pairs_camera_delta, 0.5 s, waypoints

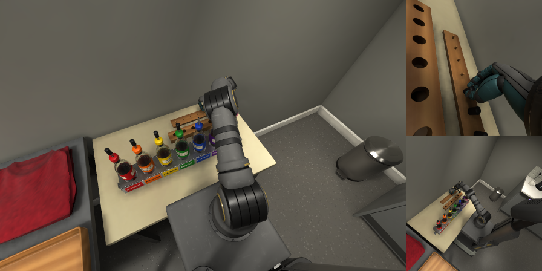R 7 -142 944, -1 57 82, -91 -35 23, 7, tips 12 28 104, 18 47 106, 4 47 105. Base. Camera 735, 0 -56 -83

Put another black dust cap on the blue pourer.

position x=-1 y=-17 z=-44 grip=-7 thumb thumb_x=+1 thumb_y=+8 thumb_z=-2 index index_x=+0 index_y=-6 index_z=-2 middle middle_x=+0 middle_y=-2 middle_z=-1 | base forward=+0 left=+0 turn_left=+0.0
